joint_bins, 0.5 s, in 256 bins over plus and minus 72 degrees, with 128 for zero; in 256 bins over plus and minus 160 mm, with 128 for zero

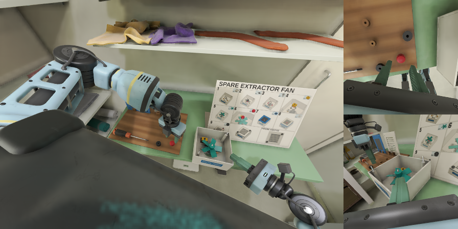R joints 3 24 -6 123 -101 53 -54, 388 -125 950, 47 84 -25, 87 -49 0, 0. L joints 109 36 -116 117 -95 68 -112, 378 150 932, -2 -1 -100, -22 -98 1, 42. Torso joints 496. Base. Camera 113 33 1419, 61 27 -74, 41 -91 0

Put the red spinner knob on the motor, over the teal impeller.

128 128 128 128 128 128 128 0 123 126 126 125 123 125 128 98 128 128 128 128
